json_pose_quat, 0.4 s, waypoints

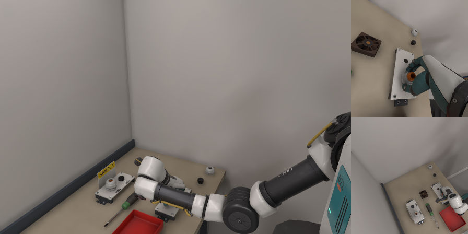R 496 -328 42, 1 0 -100, -45 -89 0, 37, tips 15 20 124, 24 72 125, 6 72 125, -10 44 55, -22 42 51. Base. Camera 215 387 693, 32 -87 -37, -94 -35 1
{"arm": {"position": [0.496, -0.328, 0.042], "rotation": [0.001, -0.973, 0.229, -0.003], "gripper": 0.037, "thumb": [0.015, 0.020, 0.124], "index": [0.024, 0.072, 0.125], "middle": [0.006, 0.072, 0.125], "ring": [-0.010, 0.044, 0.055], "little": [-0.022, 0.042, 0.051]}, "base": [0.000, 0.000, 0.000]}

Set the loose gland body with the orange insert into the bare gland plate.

{"arm": {"position": [0.493, -0.329, 0.039], "rotation": [0.000, -0.945, 0.327, 0.001], "gripper": 0.045, "thumb": [0.015, 0.015, 0.124], "index": [0.024, 0.077, 0.125], "middle": [0.007, 0.076, 0.125], "ring": [-0.010, 0.043, 0.056]}}
